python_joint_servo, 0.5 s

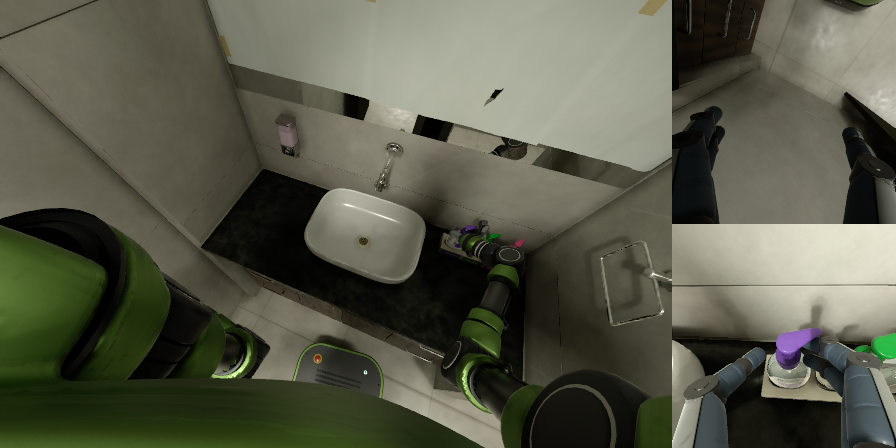R joints 24 11 76 60 -69 34, 666 -344 150, 79 -5 -61, -4 -100 3, 40, tips 0 -30 145, 12 27 146, -12 28 147. L joints 73 -3 103 -35 -106 -66, 133 593 122, 7 19 -98, -98 -19 -10, 126, tips 0 75 145, 12 -74 147, -12 -74 146. Torso joints 814. Base. Camera 98 18 955, 51 13 -85, 24 -97 0
right.servo_j([0.423, 0.186, 1.333, 1.045, -1.210, 0.588])
right.gripper.move(0.040)
right.move_thumb(0.000, -0.030, 0.145)
right.move_index(0.012, 0.027, 0.146)
right.move_middle(-0.012, 0.028, 0.147)
left.servo_j([1.270, -0.060, 1.795, -0.617, -1.856, -1.144])
left.gripper.move(0.126)
left.move_thumb(0.000, 0.075, 0.145)
left.move_index(0.012, -0.074, 0.147)
left.move_middle(-0.012, -0.074, 0.146)
torso.move(0.814)
base.move(0.000, 0.000, 0.000)

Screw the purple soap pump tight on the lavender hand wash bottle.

right.servo_j([0.372, 0.389, 1.232, 0.797, -1.486, 1.089])
right.gripper.move(0.041)
right.move_thumb(0.000, -0.029, 0.145)
right.move_index(0.012, 0.028, 0.147)
right.move_middle(-0.012, 0.029, 0.146)
left.servo_j([1.274, -0.061, 1.796, -0.616, -1.854, -1.148])
left.move_middle(-0.012, -0.075, 0.146)
